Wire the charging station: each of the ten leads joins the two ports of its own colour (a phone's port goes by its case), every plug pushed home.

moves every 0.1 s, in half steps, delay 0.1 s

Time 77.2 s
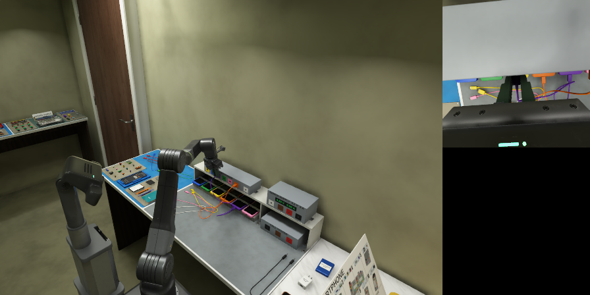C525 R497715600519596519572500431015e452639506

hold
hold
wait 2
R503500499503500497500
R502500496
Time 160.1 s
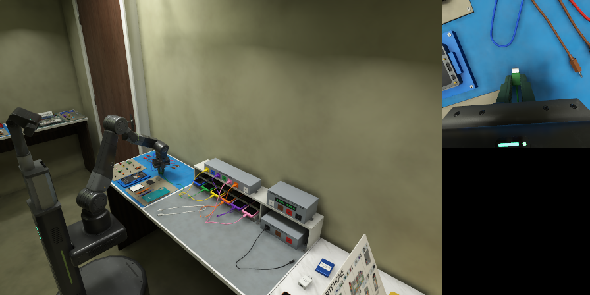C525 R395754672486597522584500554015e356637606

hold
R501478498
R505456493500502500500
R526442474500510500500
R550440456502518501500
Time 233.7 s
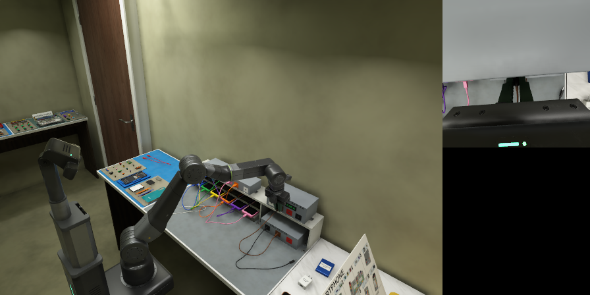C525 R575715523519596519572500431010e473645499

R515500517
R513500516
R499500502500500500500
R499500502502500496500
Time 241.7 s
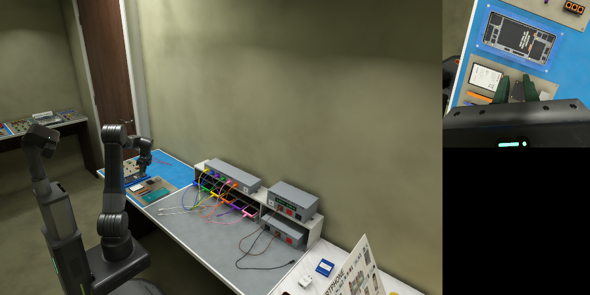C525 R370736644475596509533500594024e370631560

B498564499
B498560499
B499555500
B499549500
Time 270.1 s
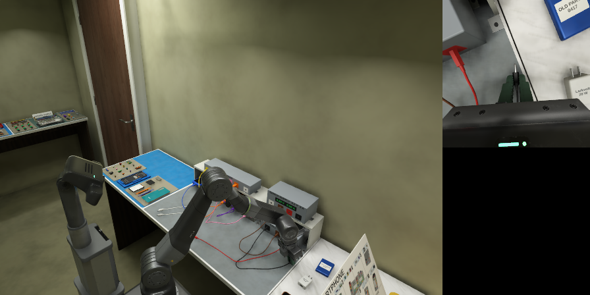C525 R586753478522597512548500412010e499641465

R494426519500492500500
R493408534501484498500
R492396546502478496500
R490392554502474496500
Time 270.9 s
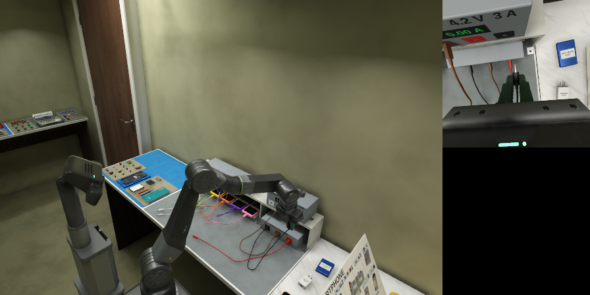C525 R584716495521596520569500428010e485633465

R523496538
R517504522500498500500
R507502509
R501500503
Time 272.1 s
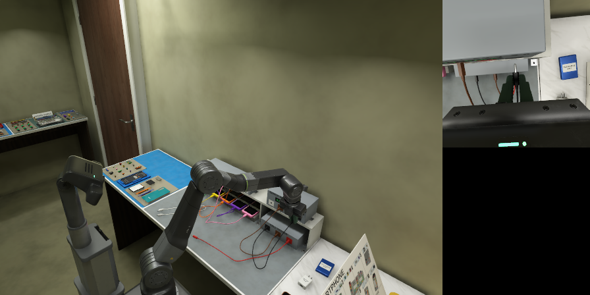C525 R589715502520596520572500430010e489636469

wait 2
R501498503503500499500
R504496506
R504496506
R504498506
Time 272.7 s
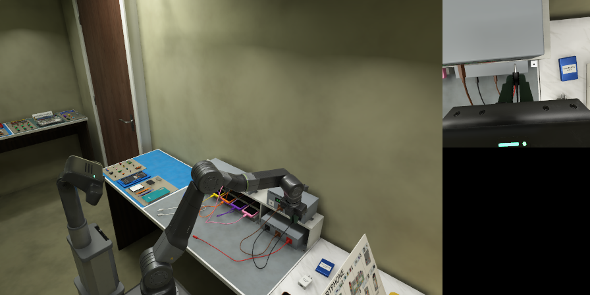C525 R590715503521596521572500430010e490636469

R506498507
R505498509
R505498509
R507498509
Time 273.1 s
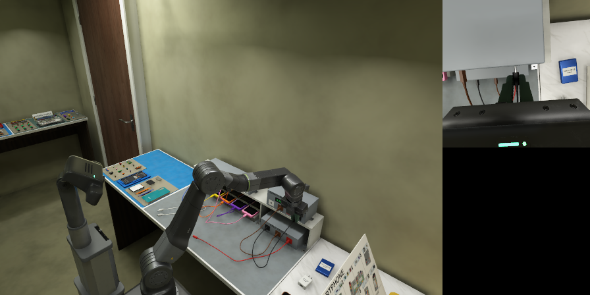C525 R591715504520596521572500430010e491637470

R508498508
R507498509
R507498509
R511498511
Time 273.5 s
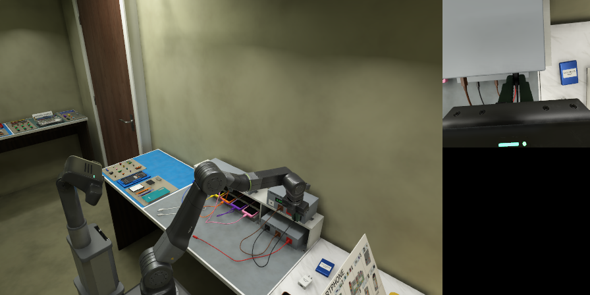C525 R592715506520596521572500430010e493638471

R512498514
R514498514
R517500518
R517500518
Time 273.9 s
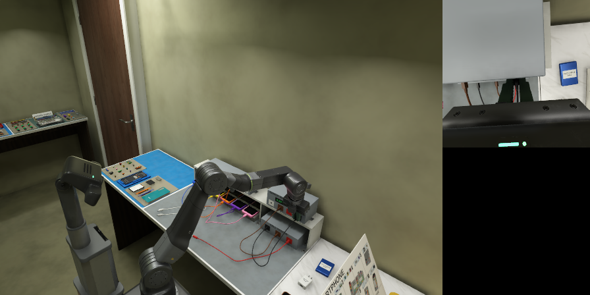C525 R593715507519596520572500430010e494640472

R499500502500500500500
R499500502503500497500
hold
hold
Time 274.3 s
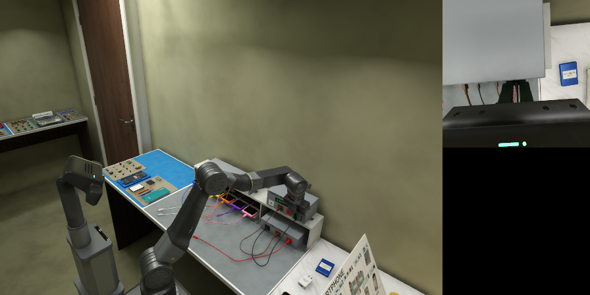C525 R593715507519596520572501430010e494639472

hold
R500500504501500498500
R500500504502500496500
R499500502
R497500501
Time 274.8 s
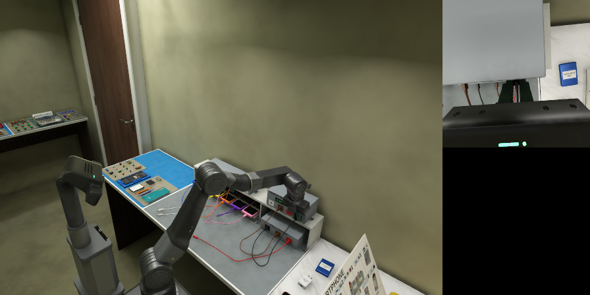C525 R593715507520596520572500430010e494639472

hold
R498498499503500499500
hold
hold
R497498501501500498514
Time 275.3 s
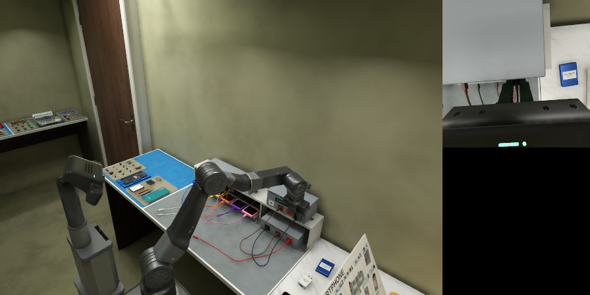C525 R593715507520596521572500430010e494639472

hold
hold
hold
hold
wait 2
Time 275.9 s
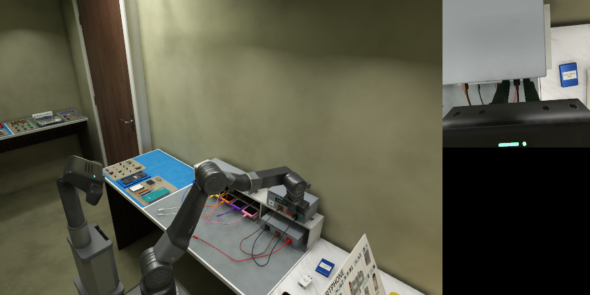C525 R593715507520596521572500430024e493639472

hold
hold
hold
R497498497
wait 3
R489482491
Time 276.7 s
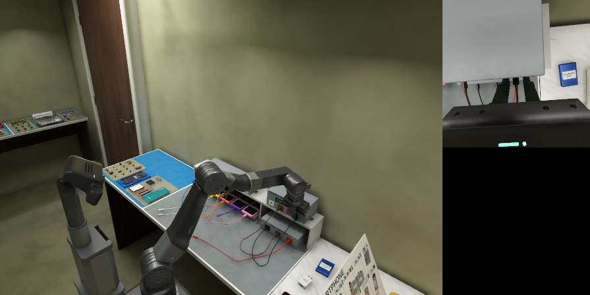C525 R593715506520596521572500430024e493639472

R475468483500498500500
R445466486500486500500
R416474493500470500500
R393486503500458500500
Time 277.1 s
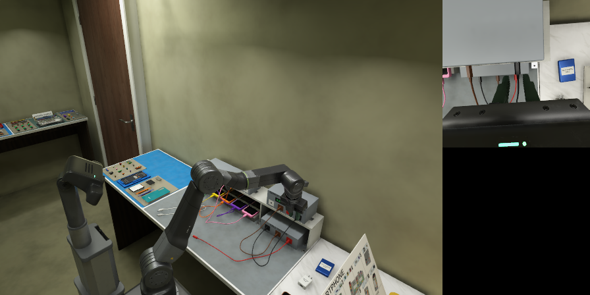C525 R588710504519596522575500434024e488635469

R380500509499450502500
R378510512499448502500
R377516514497448501500
R378524512497448501500
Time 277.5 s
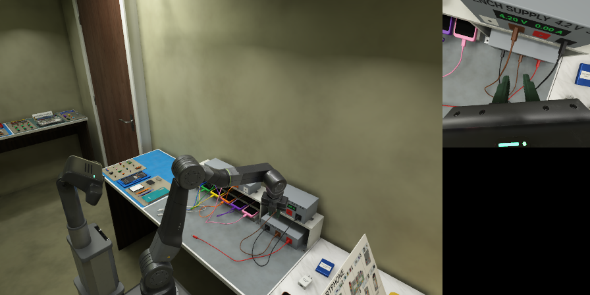C525 R563710505510596527593500464024e471627464

R380534513499448502500
R384540513499450502500
R386544514500452500500
R387546512500452500500
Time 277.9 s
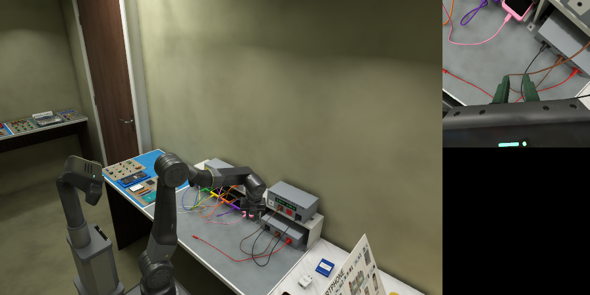C525 R533718509498596528600500508024e455622459

R387546512497452501500
R387546512497450501500
R387544512500450500500
R387544512500452500500
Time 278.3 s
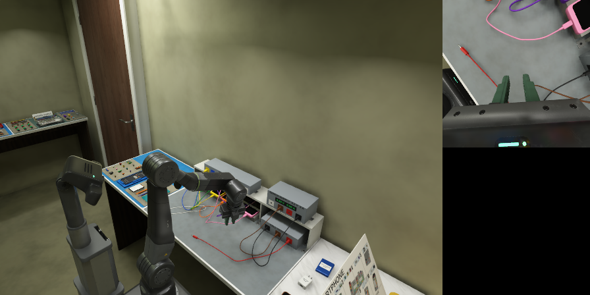C525 R511728511489596525592500540024e449621457

R390544511499454502500
R398542510499456502500
R407538509500460500500
R423530509500466500500
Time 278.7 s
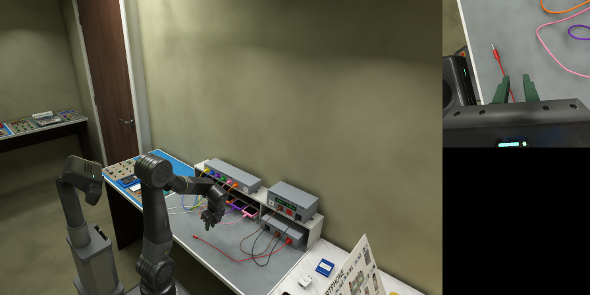C525 R485739513481596518569500572024e444621455

R439524507500474500500
R457518504500482500500
R473512502500488500500
R487504501
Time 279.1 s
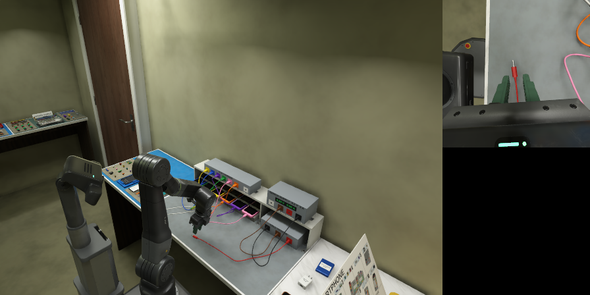C525 R473743515479597514555500583024e443621456

hold
hold
hold
hold
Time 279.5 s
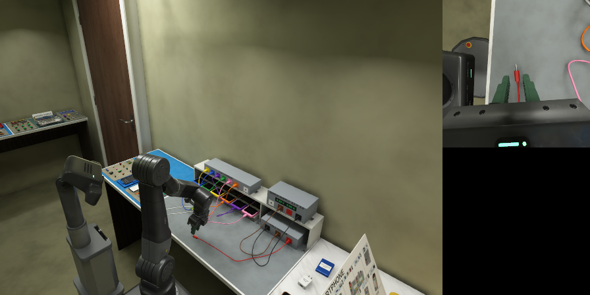C525 R471744515478597514554500584024e443621456

R502500501
R504502502
hold
hold
hold
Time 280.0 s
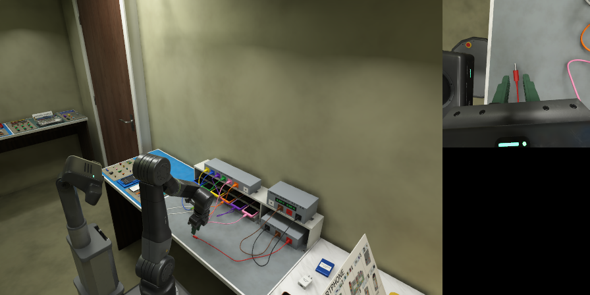C525 R472744515478597514554500584024e443621457

R500512500
R501526498499498502500
R499534497
R499534497
R499528497
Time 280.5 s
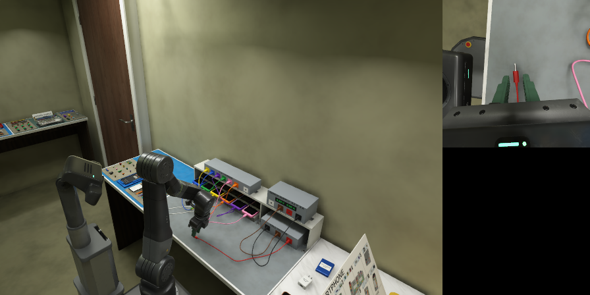C525 R472750515477596513553501585024e446622463

R501518498
R500508500
R500502500
hold
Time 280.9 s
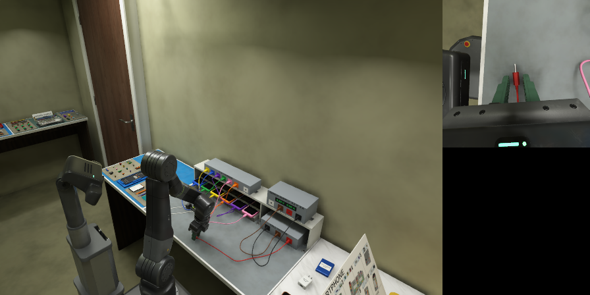C525 R472754515477596513553501585024e448622465

R500500500501500498476
hold
hold
hold
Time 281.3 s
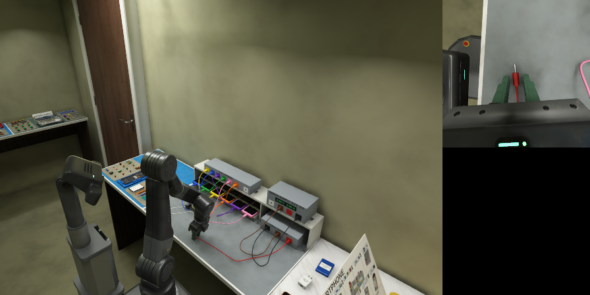C525 R472754515478597513553500585024e447622465

hold
hold
hold
hold
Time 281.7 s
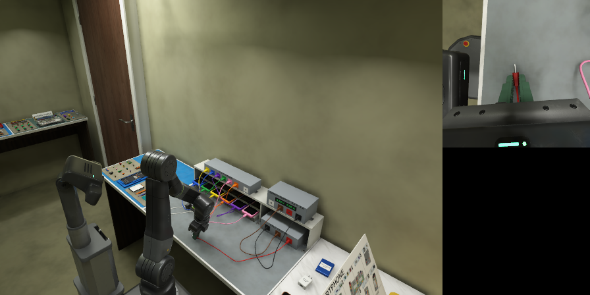C525 R472754515478597513553500585010e447622465

R503480499
R510458498502504501500
R535446495501518503500
R566442493499532502500
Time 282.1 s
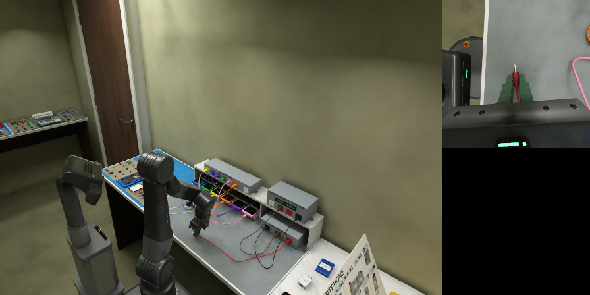C525 R474748515478596515556500583010e446622461

R591444490500544500500
R604448489500552500500
R609450489500554500500
R610452489500554500500
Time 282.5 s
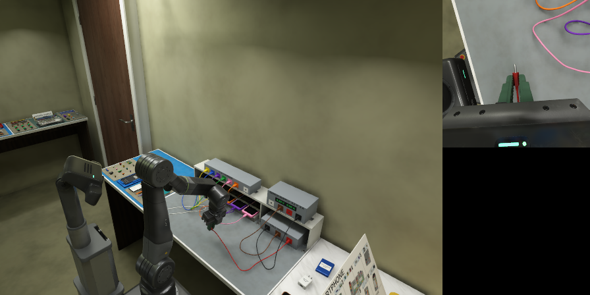C525 R494735513483596522581500559010e446621456

R610452489501556498500
R610452489501556498500
R609450489500556500500
R609450489500554500500
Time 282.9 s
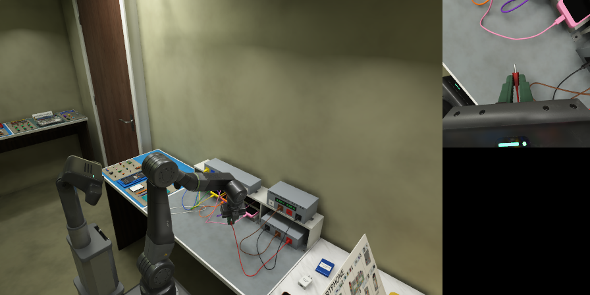C525 R519725510494596527598500520010e450621457

R609450489501554498500
R609450489501556498500
R609454489503556499500
R610460489501556498500
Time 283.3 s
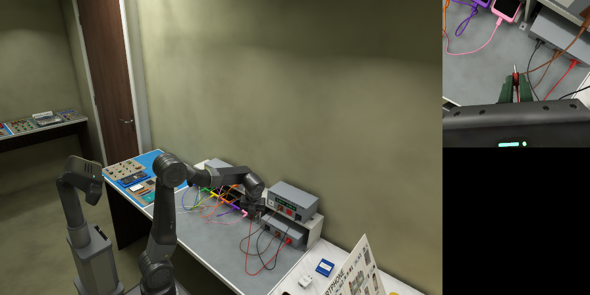C525 R547712507507596528596501472010e461624460

R610470489501556498500
R604484489501552498500
R589508494501544498500
R572526499501534498500
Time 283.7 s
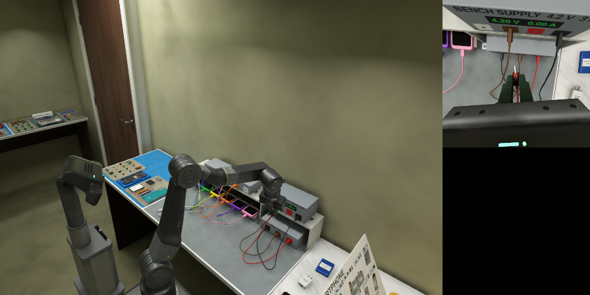C525 R570709505518596523578501437010e474628465

R553528513501520498500
R539520527501508498500
R525514528
R516508519
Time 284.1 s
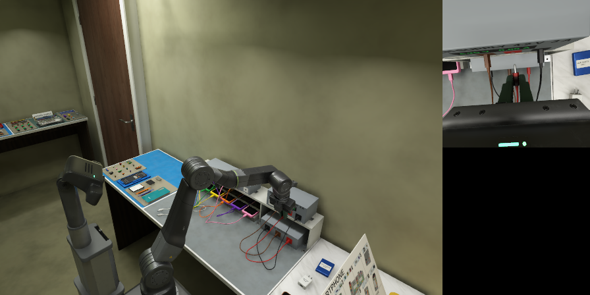C525 R579714509520596521572500430010e481632469

R505502509
R499500502
hold
hold
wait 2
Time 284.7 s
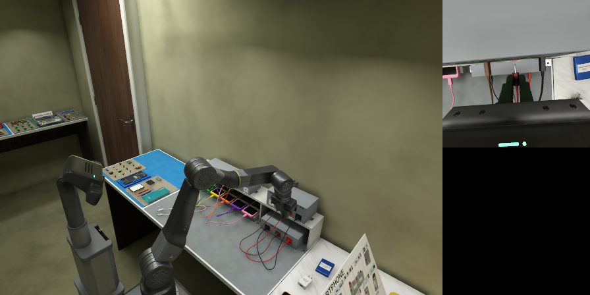C525 R581715511520595522572500430010e484633471

R496496498
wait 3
R497498501
R500498504498500499500
R504498506
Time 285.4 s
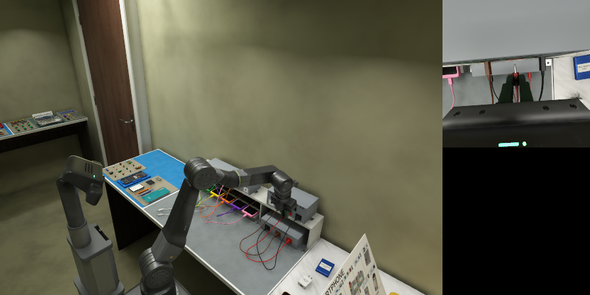C525 R581715511521596521572500430010e483633471

R506500507
R504498506
R504498506
R504498506
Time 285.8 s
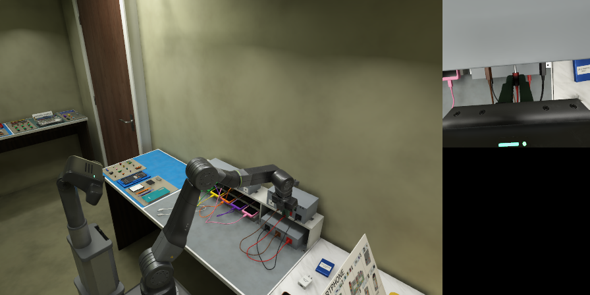C525 R582715513521596521572500430010e485634472

R506498507
R507498509
R507500509
R507500509
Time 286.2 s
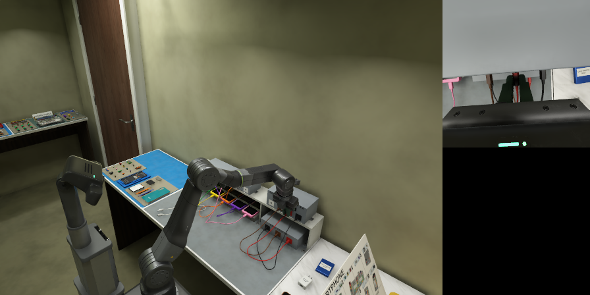C525 R583715514520596521572500430010e486635473

R507500509
R511500511
R512500514
R514500514
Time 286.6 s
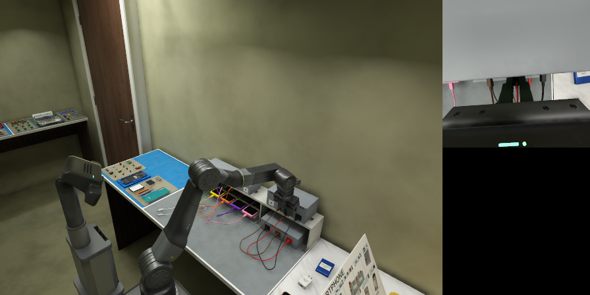C525 R584715515519596520572500431010e488636474

R515500517
R515500517
R500500500501500498500
R502500501503500497500
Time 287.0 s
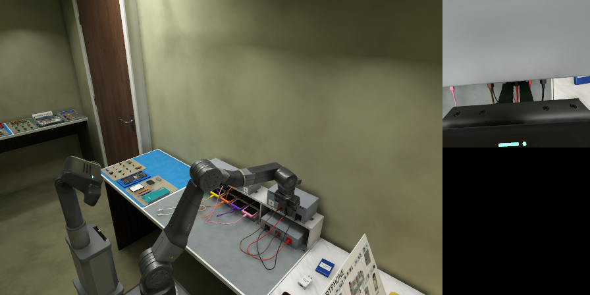C525 R585715515518596519572500430010e489637475

hold
R501500503
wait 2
R499500502502500494500
R498500499
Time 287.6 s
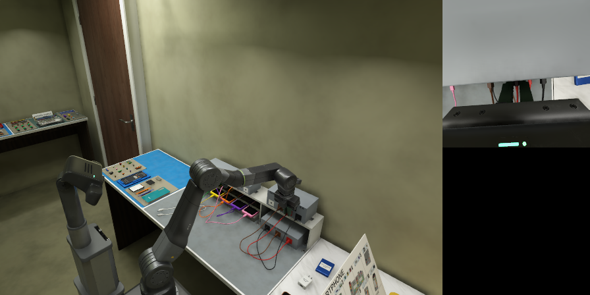C525 R585715515519596520572500430010e488637475

hold
hold
R498500499502500501514
hold
hold
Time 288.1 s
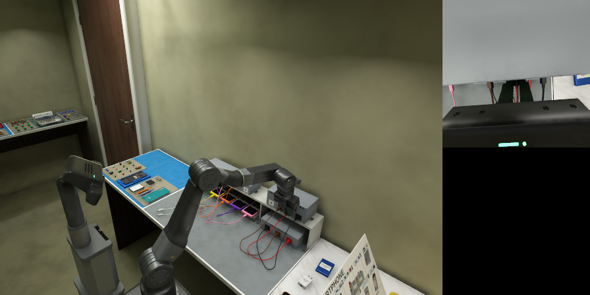C525 R585715515520596520572500430010e488636474

R498500499501500498500
hold
hold
hold
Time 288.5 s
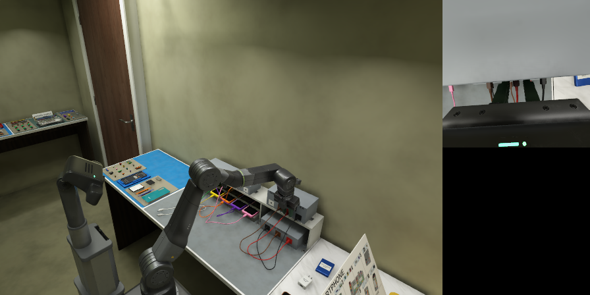C525 R585715515520596521572500430024e487636474

hold
R489482491
R476468484500498500500
R449464488500486500500
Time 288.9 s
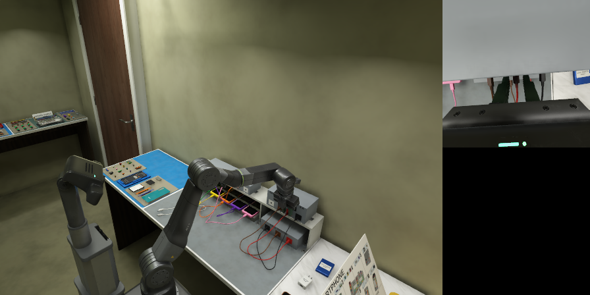C525 R583713514521596521572500431024e486635473

R424470501500472500500
R402482518500460500500
R389494528499452502500
R385502532497450501500
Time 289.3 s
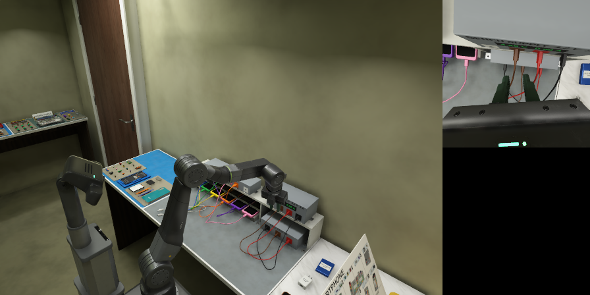C525 R566708516515596525586500450024e475629469

R385508532500448500500
R383514532500448500500
R386518531499448502500
R387522531499448502500
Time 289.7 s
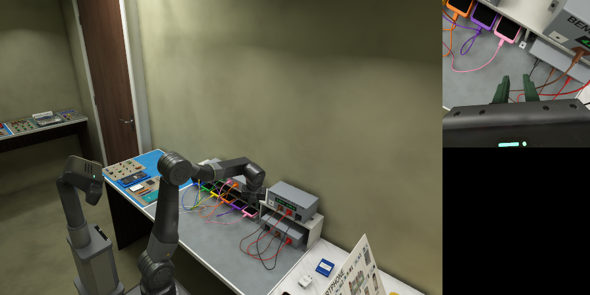C525 R540710523504596528599499487024e461624465

R387524531499450502500
R386524531500450500500
R387522531500448500500
R387522531499448502500
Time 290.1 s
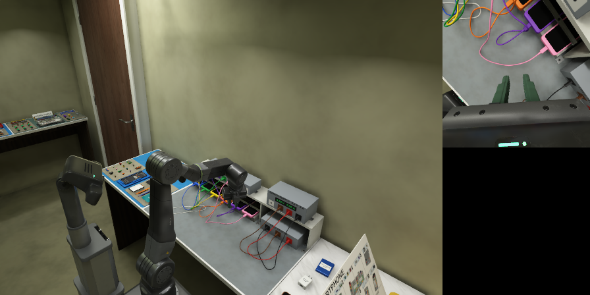C525 R515716530493596527596499526024e452622462

R387524531499450502500
R387524531500450500500
R387522531500450500500
R389522532500450500500
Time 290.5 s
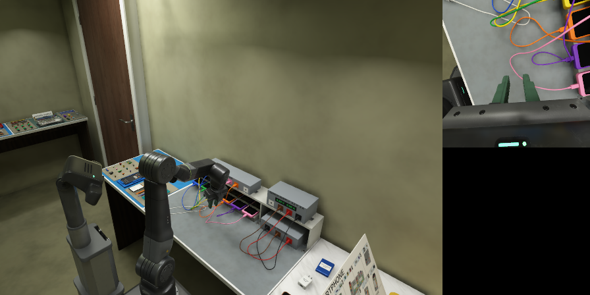C525 R490721537484596522579499561024e447622461

R389524532500448500500
R389526532499448502500
R389528532499450502500
R389532532500450500500
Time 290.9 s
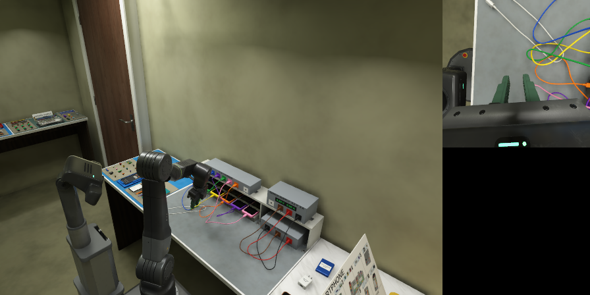C525 R465727544477596513549500587024e444622464

R389534532500452500500
R392536531500452500500
R396538531500452500500
R403538529501456503500
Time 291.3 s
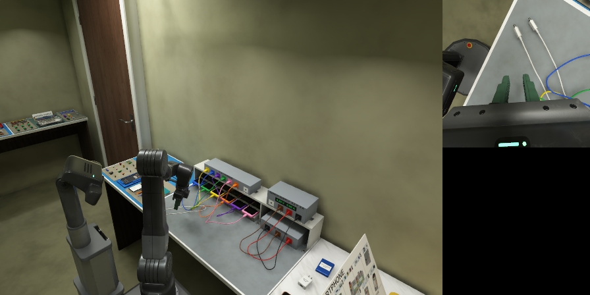C525 R441735551475597503513500599024e440624473

R414534525501462503500
R431526521502470501500
R446520516500476500500
R460514512500482500500
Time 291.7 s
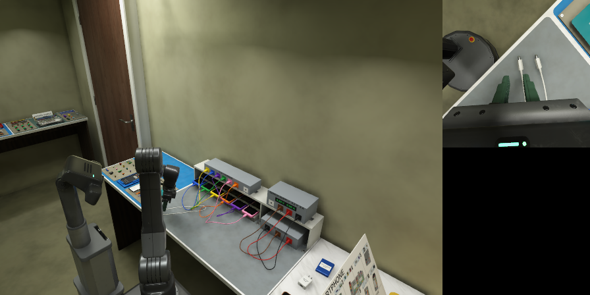C525 R423742556475597496485500599024e434627484

R475510507500488500500
R488504504501494503500
hold
hold
